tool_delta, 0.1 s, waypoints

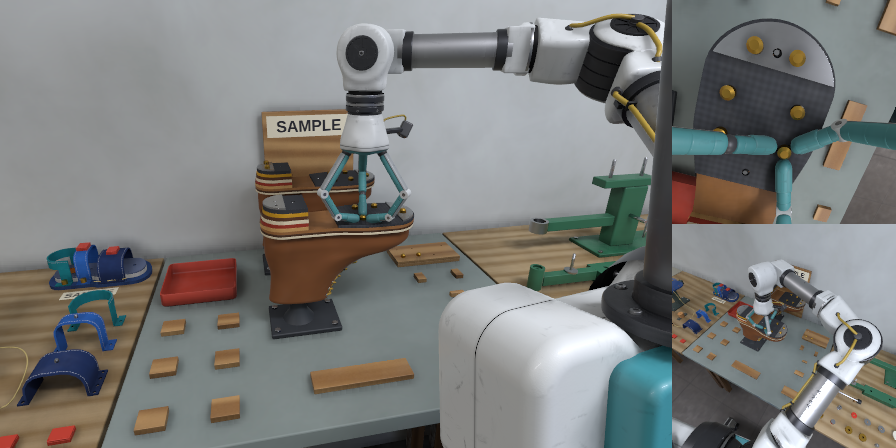R 46 296 689, 0 100 1, -3 1 -100, 15, tips 0 -14 167, 12 7 168, -12 7 167. Base. Camera 485, 0 38 93, 100 0 0

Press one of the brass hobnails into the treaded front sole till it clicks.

R500500493500500500501t500500500i500500500m500500500 B500501500
